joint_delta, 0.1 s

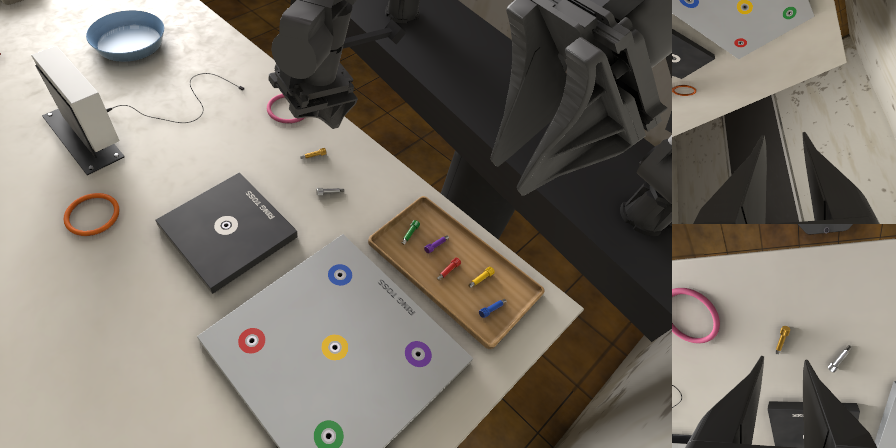R joints 35 30 85 62 98 36, 368 -80 891, 13 -9 -99, 2 100 -9, 36. L joints 5 -10 90 49 89 -12, 424 275 1135, 77 -8 -63, 22 96 15, 34. Camera 687 411 1406, -34 -48 -81, -85 53 4

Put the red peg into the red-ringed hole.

R560540432519522551500 L502500500500500500500
